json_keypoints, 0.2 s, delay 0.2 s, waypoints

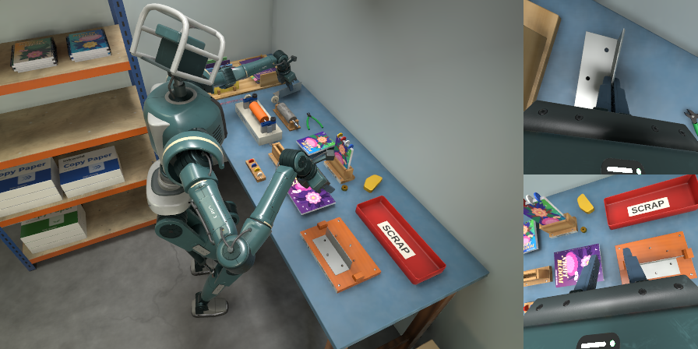R 460 -277 1058, 63 18 -76, 26 -97 -1, 40. L 551 609 866, 33 16 -93, 43 -90 0, 2. Base. Camera 122 -1028 1898, 12 70 -71, 99 -16 0
{"right": {"points": [384.8, -298.1, 1148.7, 452.1, -247.5, 1058.0, 467.8, -305.8, 1057.2]}, "left": {"points": [511.4, 590.8, 977.9, 556.3, 599.4, 866.4, 546.5, 619.6, 866.3]}, "base": [0.0, 0.0, 0.000]}

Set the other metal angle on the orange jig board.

{"right": {"points": [384.2, -298.6, 1148.4, 451.7, -247.9, 1057.9, 467.7, -306.1, 1057.4]}, "left": {"points": [510.1, 589.3, 1057.8, 555.6, 600.2, 946.8, 546.7, 618.2, 946.8]}, "base": [-0.1, -0.2, 0.000]}
